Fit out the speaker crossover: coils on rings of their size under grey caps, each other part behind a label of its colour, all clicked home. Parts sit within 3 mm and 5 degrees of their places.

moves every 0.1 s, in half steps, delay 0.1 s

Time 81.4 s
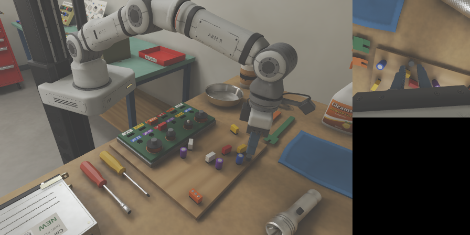C534 R552597365500600500463500407025e482526424

hold
hold
R500518500
R500534500
R500538500
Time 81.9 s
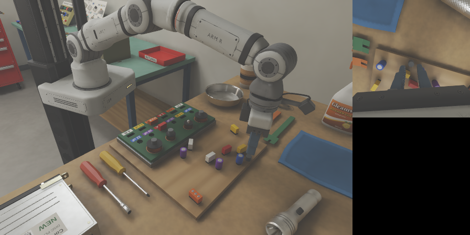C534 R552600365500600500463500407025e482527424

R500530500
R499518501
R499510501
hold
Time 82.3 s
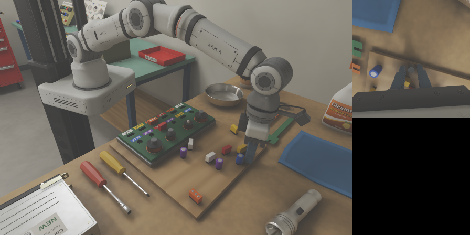C534 R552605365500600500463500407025e482528424

hold
R500500500500500500475
hold
hold
